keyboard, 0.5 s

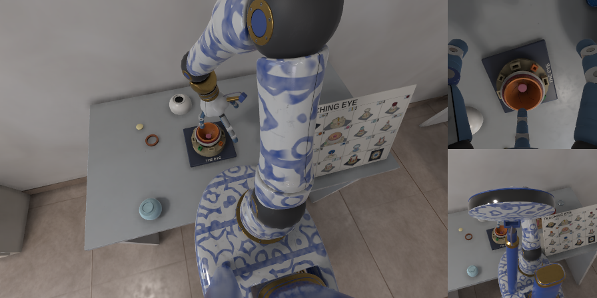R 0 608 399, 27 96 -3, -52 12 -84, 142, tips 0 -82 147, 71 40 147, -71 41 147. Base. Head -15 64. Camera 762, 0 90 44, 100 0 0

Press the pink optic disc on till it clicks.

> d8 f10 s1 l2
